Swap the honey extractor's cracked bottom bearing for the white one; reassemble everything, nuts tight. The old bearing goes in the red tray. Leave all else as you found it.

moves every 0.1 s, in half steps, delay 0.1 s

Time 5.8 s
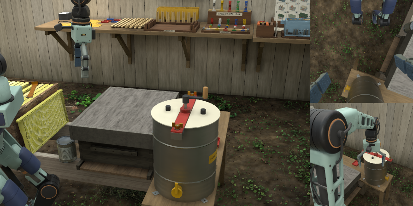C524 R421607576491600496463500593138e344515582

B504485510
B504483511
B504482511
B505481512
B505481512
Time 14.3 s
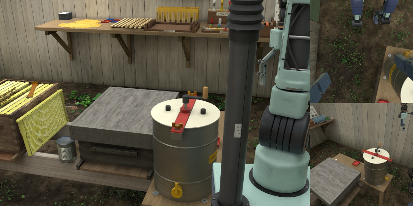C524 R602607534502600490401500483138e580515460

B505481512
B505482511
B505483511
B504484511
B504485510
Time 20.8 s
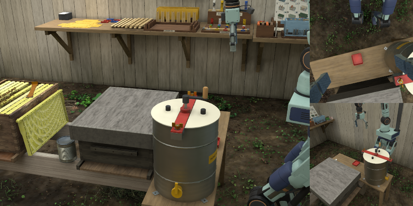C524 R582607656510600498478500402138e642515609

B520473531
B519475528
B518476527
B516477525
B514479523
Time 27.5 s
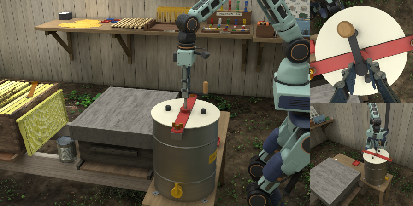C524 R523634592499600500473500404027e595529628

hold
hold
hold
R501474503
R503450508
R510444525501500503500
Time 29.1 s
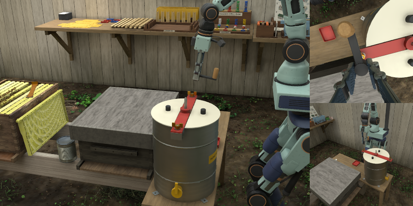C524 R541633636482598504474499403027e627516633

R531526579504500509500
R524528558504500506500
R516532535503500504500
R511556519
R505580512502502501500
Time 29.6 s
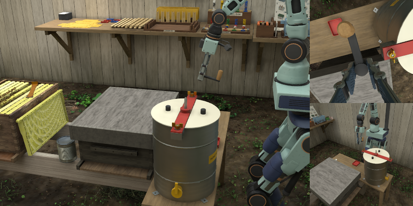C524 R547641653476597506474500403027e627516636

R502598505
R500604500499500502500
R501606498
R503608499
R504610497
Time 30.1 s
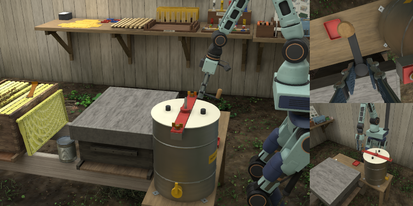C524 R548669654475597506474499403027e603526643

R501606498
R500606500
R502606501
R502608501e407594484
R502608501
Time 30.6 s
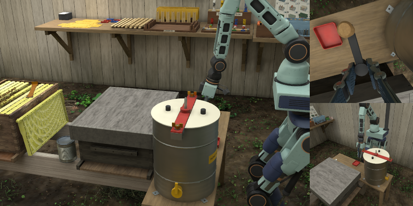C524 R548702654475597506474500403027e575548641

R500608500
R500608500
R501606498
R503602499
R503586499
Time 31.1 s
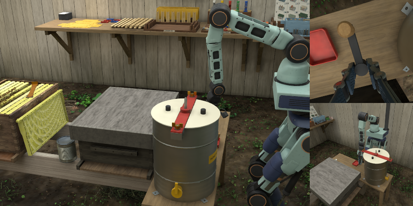C524 R548731654475597506474500403027e560577639

R500568500
R500546500
R500530500
R500514500
hold
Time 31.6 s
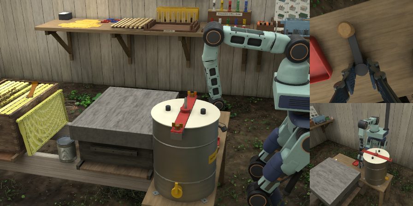C524 R548743654475597507474500403027e557589639

hold
R501504498
R501506498
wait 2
R500502500500500500517
R500498500
hold
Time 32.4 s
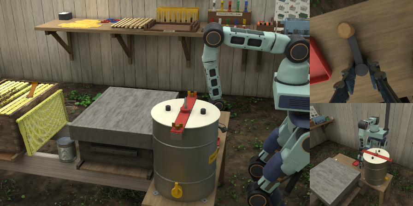C524 R548743654475597507474500403042e557590639

hold
hold
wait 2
R500474500
R500448500
R500422500
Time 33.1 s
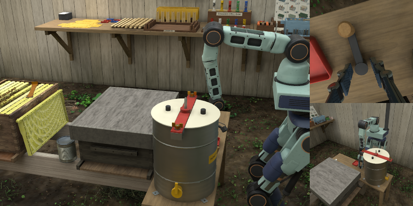C524 R548739654475596507474500403044e558584639

R500406500499500497500
R500394500
R500394500499500497500
R500394500498500495500
R497392501498500495500
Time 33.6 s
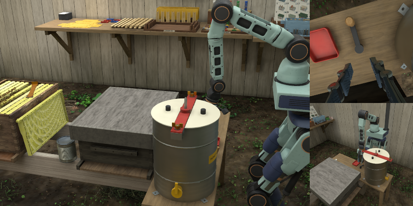C524 R548710654477597506474500403044e570555641

R497392501498500495500
R498394499498500495500
R500394500497500492500
R500394500497500492500
R497392501498500495500
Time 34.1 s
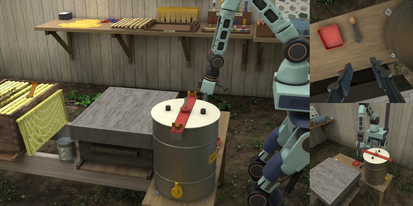C524 R548680654482598505474500404044e594531645

R497394501498498495497
R498394499497498492500
R497392496497500492500
R497396485496500494500
R495400470496500494500
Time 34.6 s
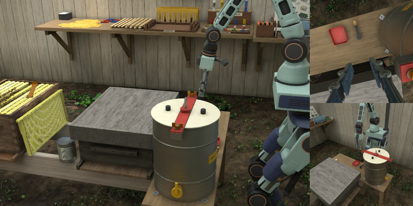C524 R548654653487599504474500403041e617519642

R492414446496500494500
R487432424499500493500
R487452408499500493500
R487468399496500494497
R487478394496500494497
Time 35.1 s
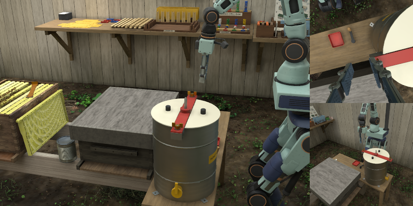C524 R546635634493600503474501403041e623516634

R486482396496500494500
R487484394496500494500e471510494
R489484395496500494500e467512494
R488488397498500495500e463512490
R488492397
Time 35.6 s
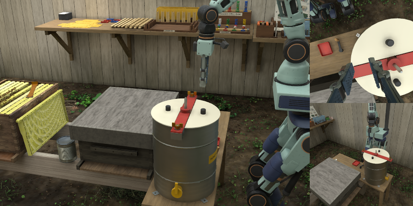C524 R543630606498600501474500403038e615519631

R488500413498500499500
R492508433
R497522462498500499500
R498532481
R498522495
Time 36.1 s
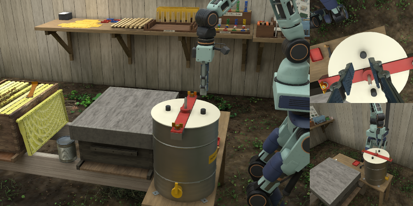C524 R541633588500600501474501403038e607522627

R500508500
hold
hold
R498522499
R498548499
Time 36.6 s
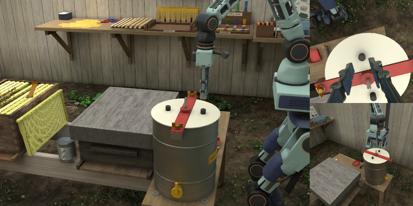C524 R541635587500600500474500404038e605523627

R498566499
R498568499
R500554500
R500534500
R499516502
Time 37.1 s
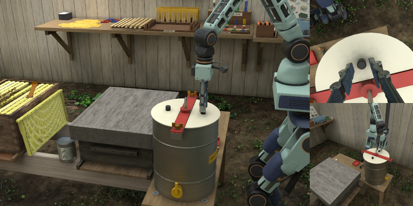C524 R541651587500600500474500403038e597528626

hold
hold
R501498498500500500462
hold
hold
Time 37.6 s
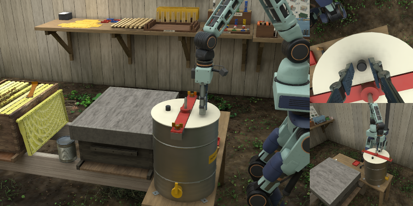C524 R541652587500600500474500403032e597528626

hold
hold
hold
hold
hold
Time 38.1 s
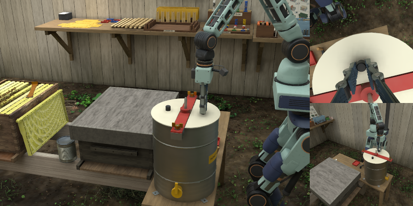C524 R541652587500600500474500403021e597528626

R500474500
R499446502
R502418510500498500500
R503404520
R511408544500496500500
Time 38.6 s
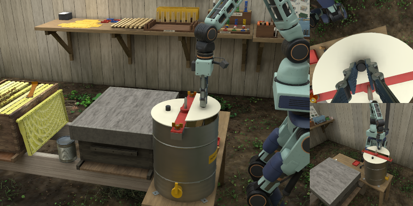C524 R541639589500600500475500403021e607522628

R516426569500492500500
R521454590500490500500
R524480602501490498500
R527496606501490498500
R526502608501488498500
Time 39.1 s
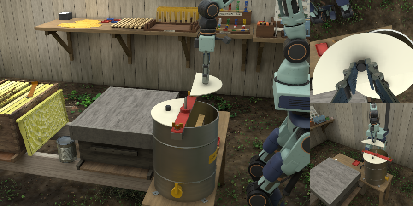C524 R546625611499600499482499402021e624516631

R527504606503488499500
R526508608502488501500
R526512608502488501500
R527516606503490499500
R526518603503490499500
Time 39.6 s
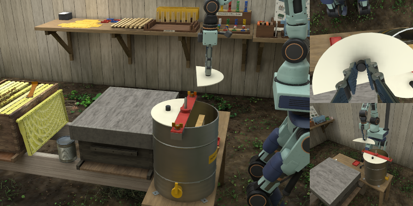C524 R553628640499600499493499400021e630515633

R526520603500488500500
R528524604500488500500
R527532601502490501500
R524540598503490499500
R522550592503490499500e477514553
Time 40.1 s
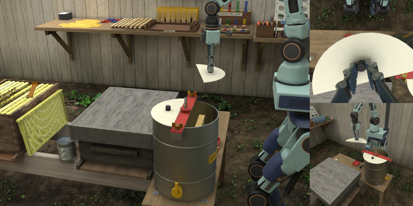C524 R561636671500600499505499400021e626517642

R521560587502492501500
R521566583502492501500
R519574577502492501500
R517578572502492501500
R517578572502492501500
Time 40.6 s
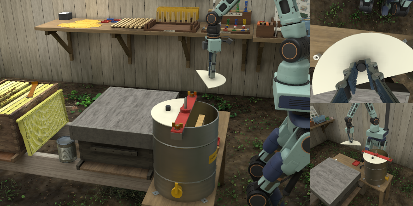C524 R566653691500600499512499401021e618524660

R517580572500492500500
R517580572500494500500
R517578572502494501500
R517578572502492501500
R517578572502492501500
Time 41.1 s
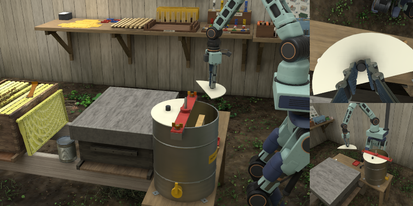C524 R570675711500600499519499402021e612538680

R517582572502492501500
R517580572502492501500
R517578572502494501500
R518578570502494501500
R517580572502492501500
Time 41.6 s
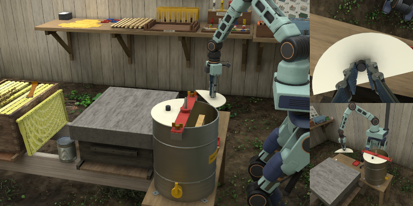C524 R575697731501600499526499403021e611558697

R517580572502492501500
R517582567502494501500
R514588561504494502500
R509594548504494502500
R508598533502496501500
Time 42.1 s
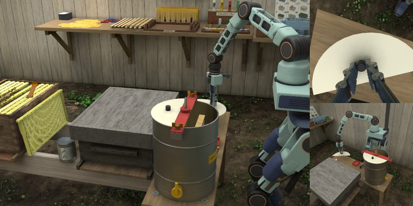C524 R579721749500600499533499406021e613584709

R503584520
R500566509
R497546501
R498530499
R498512499
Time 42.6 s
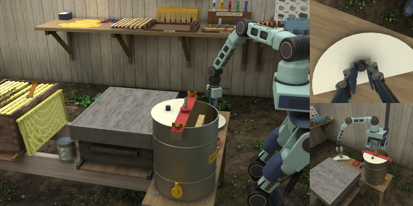C524 R580740753500600500534500406021e612600711

R500508500
hold
hold
R501504498500500500517
R500500500
R500498500
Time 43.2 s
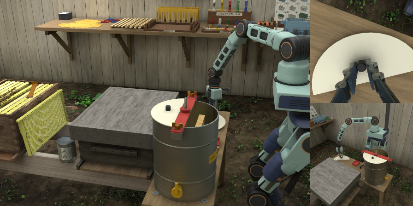C524 R580740753500600500534500406031e612600711

hold
hold
hold
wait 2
R500474500
R499446497
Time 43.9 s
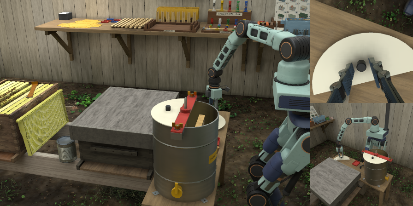C524 R580736753500600500534500406038e612598711

R494418490
R488408476
R478408460500504500500
R471416442
R466424431498506499500
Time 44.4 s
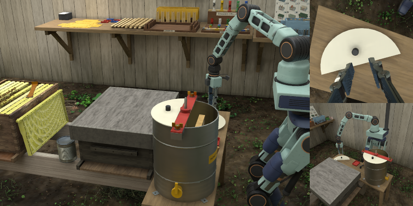C524 R575713742499600501532501405038e610574705

R462428424498508499500
R462430424498508499500
R462430424498510499500
R462432424496510498500
R461432424496510498500
